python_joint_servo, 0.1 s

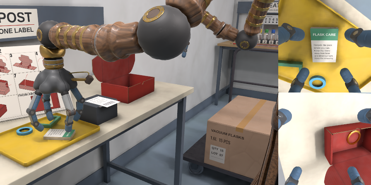R joints 65 27 -71 120 52 -116 -11, 547 -204 1059, 0 34 -94, 71 66 24, 159, tips 0 -89 179, 89 0 179, 0 89 179, -89 0 179. L joints 83 50 -93 94 50 -90 -3, 576 518 909, 0 0 -100, -97 25 0, 104, tips 0 62 179, 62 0 178, 0 -61 179, -62 0 179. Torso joints 532. Base. Camera -103 1083 1264, 52 -80 -29, -84 -54 0
right.servo_j([1.139, 0.474, -1.236, 2.094, 0.911, -2.016, -0.200])
right.gripper.move(0.159)
right.move_thumb(0.000, -0.089, 0.179)
right.move_index(0.089, 0.000, 0.179)
right.move_middle(0.000, 0.089, 0.179)
right.move_ring(-0.089, 0.000, 0.179)
left.servo_j([1.450, 0.869, -1.627, 1.643, 0.865, -1.572, -0.045])
left.gripper.move(0.104)
left.move_thumb(0.000, 0.062, 0.179)
left.move_index(0.062, 0.000, 0.178)
left.move_middle(0.000, -0.061, 0.179)
left.move_ring(-0.062, 0.000, 0.179)
torso.move(0.532)
base.move(0.000, 0.000, 0.000)

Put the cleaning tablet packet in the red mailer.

right.move_middle(0.000, 0.090, 0.179)
left.servo_j([1.447, 0.846, -1.642, 1.603, 0.839, -1.534, -0.062])
left.gripper.move(0.108)
left.move_thumb(0.000, 0.063, 0.179)
left.move_index(0.064, 0.000, 0.178)
left.move_middle(0.000, -0.064, 0.179)
left.move_ring(-0.063, 0.000, 0.179)
